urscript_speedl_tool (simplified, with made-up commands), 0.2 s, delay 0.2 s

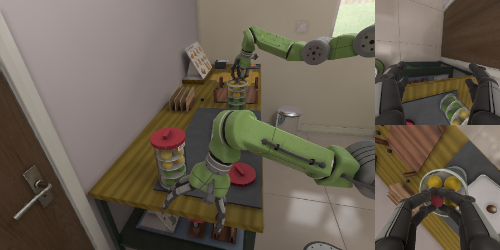R 259 387 1180, -17 92 35, 43 38 -82, 0, tips 19 -8 146, 18 4 143, -18 8 144, -18 -10 144. L -23 459 356, -42 91 -7, -89 -39 23, 125, tips 19 71 147, 18 -71 147, -18 -70 147, -18 70 147. Base. Camera 632, -4 50 87, 100 8 0

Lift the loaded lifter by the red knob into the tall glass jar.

right: speedl(in_tool([-0.002, 0.020, 0.043, 0.00, 0.00, 0.00]), a=5)
right: rq_move(255)
right: set_thumb([0.000, 0.000, 0.000])
right: set_index([0.000, 0.000, 0.000])
right: set_middle([0.000, 0.000, 0.000])
right: set_ring([0.000, 0.000, 0.000])
left: speedl(in_tool([0.000, 0.000, 0.000, 0.00, 0.00, 0.00]), a=5)
left: rq_move(2)
left: set_thumb([0.000, 0.000, 0.000])
left: set_index([0.000, 0.000, 0.000])
left: set_middle([0.000, 0.000, 0.000])
left: set_ring([0.000, 0.000, 0.000])
set_base([0.000, 0.000, 0.00])
